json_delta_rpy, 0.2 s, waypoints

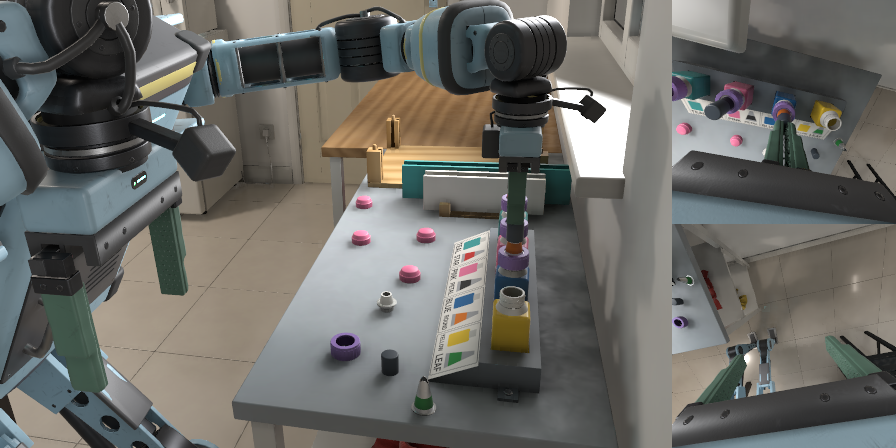R 340 -314 271, 0 0 -100, 0 -100 0, 110. L 613 146 169, 0 -1 -100, -2 -100 1, 4. Base. Camera 581 -667 515, -23 88 -41, 97 23 -5

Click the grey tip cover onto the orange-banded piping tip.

{"right": {"position": {"x": 0.6, "y": 0.3, "z": -0.4}, "rotation": {"roll": 0.0, "pitch": 0.1, "yaw": 0.0}}, "left": {"position": {"x": 0.1, "y": 0.0, "z": -14.5}, "rotation": {"roll": 0.0, "pitch": 0.2, "yaw": 0.0}, "grip": 0.06}}
